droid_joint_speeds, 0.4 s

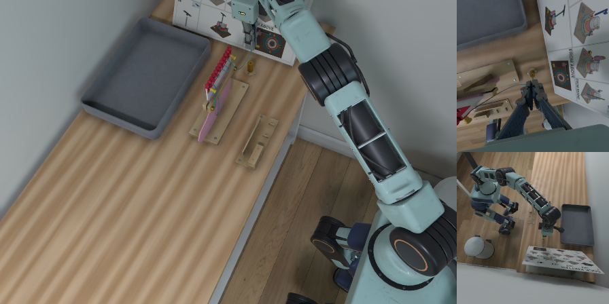R joints 26 60 -28 37 22 87 136, 574 -388 912, -4 -1 -100, 2 -100 1, 2. Torso joints 254. Base. Camera 262 346 1825, 22 -39 -89, -90 -44 -3

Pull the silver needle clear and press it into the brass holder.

[-0.02, -0.01, 0.01, 0.12, 0.01, -0.14, -0.02, 1.00, 0.000, 0.000, 0.000, 0.000]
